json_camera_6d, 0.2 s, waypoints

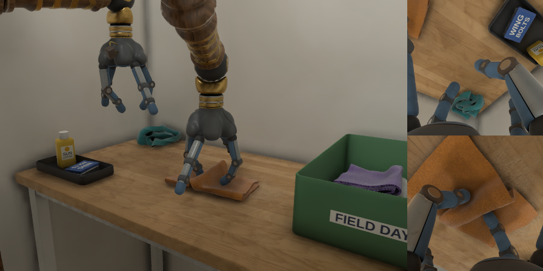R 18 104 874, 0 97 24, 87 12 -47, 41, tips 0 -25 179, 146 0 158, 0 36 179, -146 0 157. L -213 -81 933, 1 97 24, -72 17 -67, 47, tips 0 12 179, 129 0 171, 0 -55 179, -116 0 177. Base. Camera 339, 0 -97 -25
{"right": {"position": [0.018, 0.104, 0.874], "rotation": [0.485, -0.213, 0.848, 0.875, 0.119, -0.470], "gripper": 0.041, "thumb": [0.000, -0.025, 0.179], "index": [0.146, 0.000, 0.158], "middle": [0.000, 0.036, 0.179], "ring": [-0.146, 0.000, 0.157]}, "left": {"position": [-0.213, -0.081, 0.933], "rotation": [0.690, 0.168, -0.704, -0.724, 0.174, -0.668], "gripper": 0.047, "thumb": [0.000, 0.012, 0.179], "index": [0.129, 0.000, 0.171], "middle": [0.000, -0.055, 0.179], "ring": [-0.116, 0.000, 0.177]}, "base": [0.000, 0.000, 0.000]}

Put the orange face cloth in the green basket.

{"right": {"position": [0.018, 0.106, 0.873], "rotation": [0.485, -0.212, 0.849, 0.875, 0.119, -0.470], "gripper": 0.031, "thumb": [0.000, -0.019, 0.179], "index": [0.146, 0.000, 0.157], "middle": [0.000, 0.031, 0.179], "ring": [-0.146, 0.000, 0.157]}, "left": {"position": [-0.213, -0.081, 0.933], "rotation": [0.690, 0.168, -0.704, -0.724, 0.174, -0.668], "gripper": 0.047, "thumb": [0.000, 0.012, 0.179], "index": [0.129, 0.000, 0.171], "middle": [0.000, -0.055, 0.179], "ring": [-0.116, 0.000, 0.177]}, "base": [0.000, 0.000, 0.000]}
